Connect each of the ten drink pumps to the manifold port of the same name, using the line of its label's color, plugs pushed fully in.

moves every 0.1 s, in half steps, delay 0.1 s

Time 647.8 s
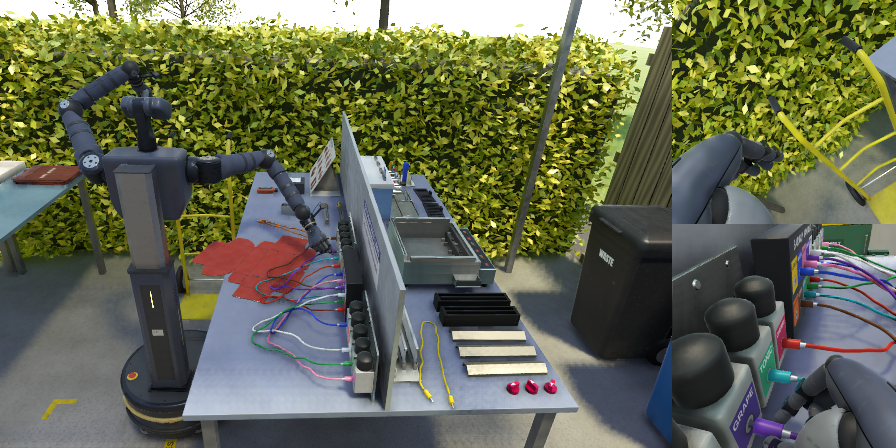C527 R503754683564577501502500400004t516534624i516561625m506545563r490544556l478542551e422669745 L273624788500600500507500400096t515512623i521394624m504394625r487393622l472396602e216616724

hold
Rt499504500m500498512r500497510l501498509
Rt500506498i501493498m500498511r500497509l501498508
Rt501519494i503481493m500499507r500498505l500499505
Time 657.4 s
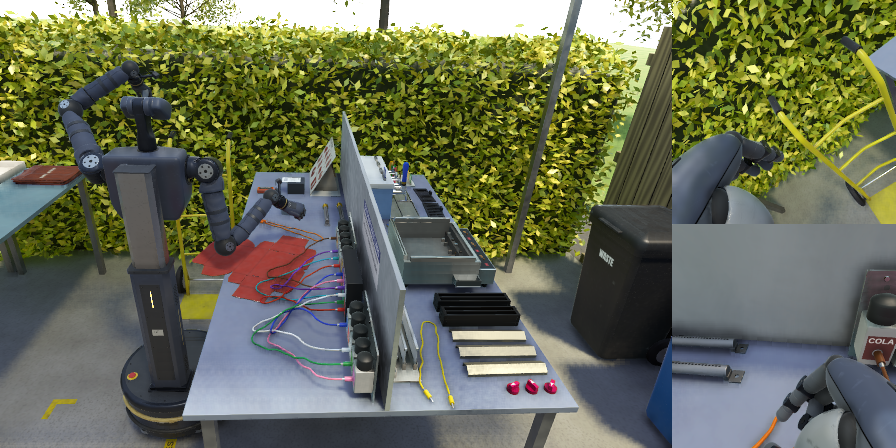C527 R459740748503579562600500495010t515529625i515565626m506543574r490540566l478539560e388740662 L273624788500600500507500400096t515512623i521394624m504394625r487393622l472396602e216616724

R466508543500462500500e543480473
R462510532502462500500
R459512527500462500500
R459512525500464500500
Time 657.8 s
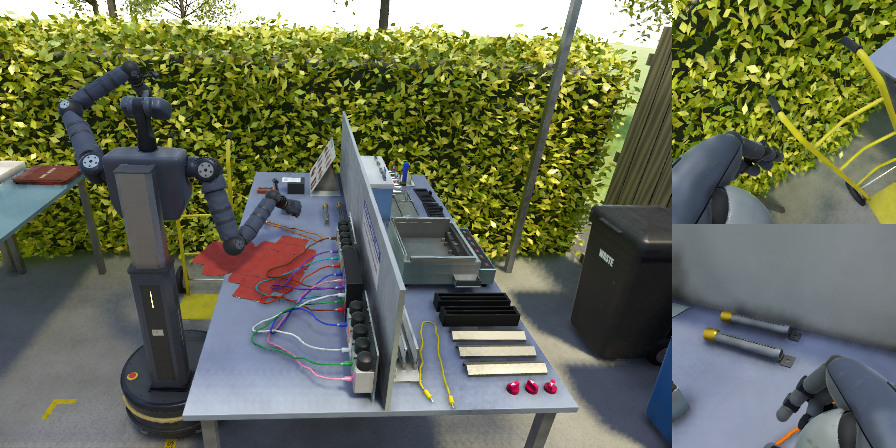C527 R451742757485579560597500524010t515529625i515565626m506543574r490540566l478539560e399736655 L273624788500600500507500400096t515512623i521394624m504394625r487393622l472396602e216616724

R459512525502464500500
R456514529502462500500
R447518533500462500500
R441518536500464500500
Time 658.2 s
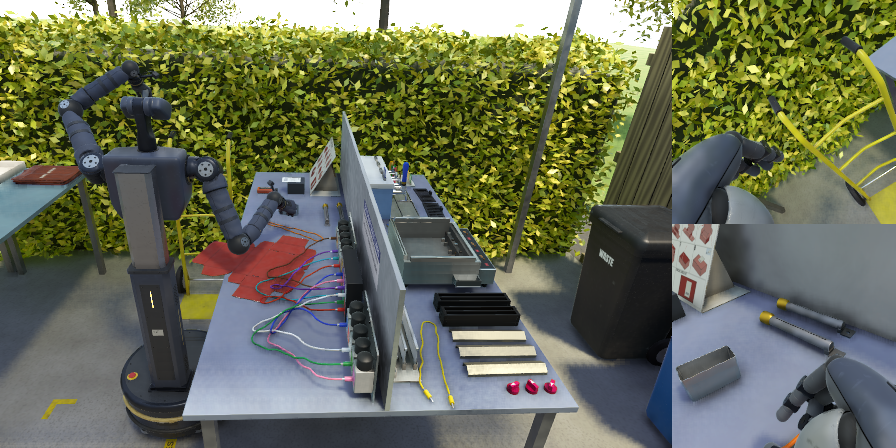C527 R440745763469579553586500551010t515529625i515565626m506543574r490540566l478539560e405732652 L273624787500600500507500400096t515512623i521394624m504394625r487393622l472396602e216616724

R441518534500464500500
R447516533500462500500
R452518530500462500500
R453524524500464500500
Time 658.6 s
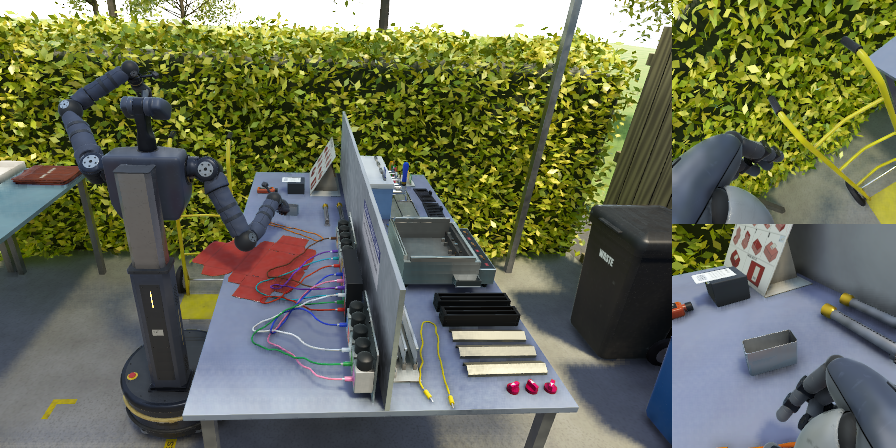C527 R427749770455579542568500573010t515529625i515565626m506543574r490540566l478539560e412729654 L273624787500600500507500400096t515512623i521394624m504394625r487393622l472396602e216616724

R450532520500468500500
R448538517502470500500
R455536514502474500500
R464530510500478500500
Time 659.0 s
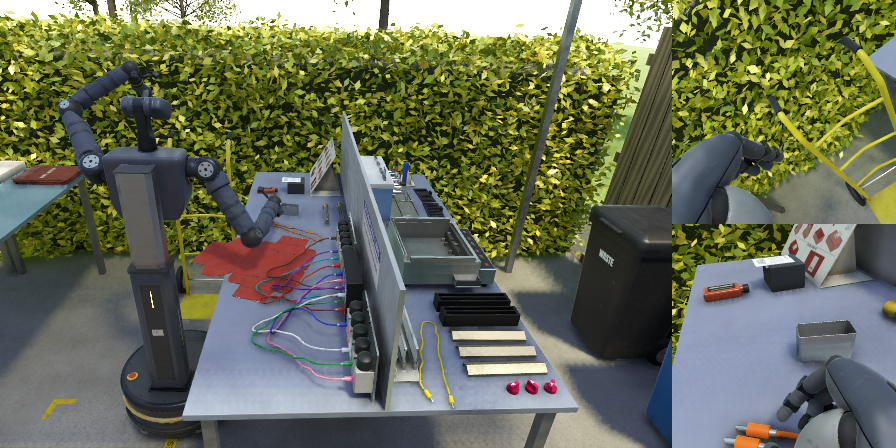C527 R415757774446579530548500588010t515529625i515565626m506543574r490540566l478539560e418727658 L273624788500600500507500400096t515512623i521394624m504394625r487393622l472396602e216616724

R479518504500486500500
hold
hold
hold
R516508491500502502500
